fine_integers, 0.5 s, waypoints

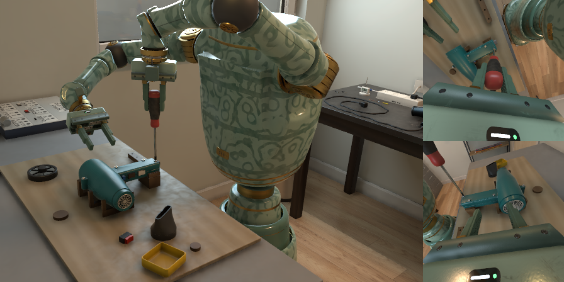R 472 -157 120, 0 91 -42, 100 1 1, 56. L 369 -37 244, 1 0 -100, -77 64 0, 29. Base. Camera 926 902 586, -58 -72 -37, -79 61 4
47223,-15747,11979,-15145,-15373,-9755,5554,36857,-3725,24429,-13263,28396,-11,2882,0,0,0

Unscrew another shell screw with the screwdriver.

47274,-15810,11955,-15146,-15364,-9755,5554,36726,-3827,23994,-27102,15912,-143,115,1,1,-1
